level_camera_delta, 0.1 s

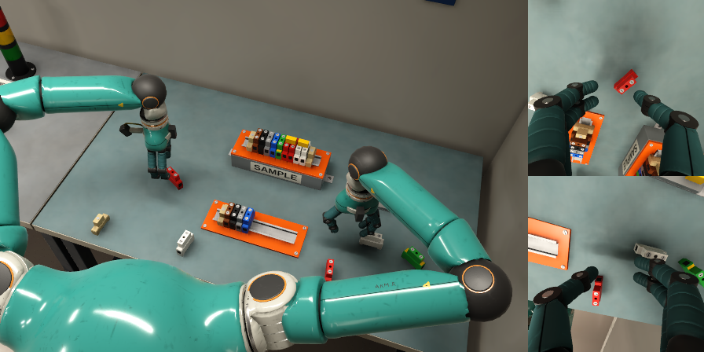R 209 963 595, 0 100 2, 100 0 0, 47, tips 0 -33 145, 12 32 147, -12 31 146. L -228 943 762, -1 100 0, 7 0 100, 47, tips 0 32 145, 12 -31 147, -12 -31 146. Base. Camera 1051, 1 79 61, 100 -2 0

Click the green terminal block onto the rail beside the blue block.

R561501486499537500501t500500500i500500500m500500500 L500500500500500500499t500500500i500499500m500500500
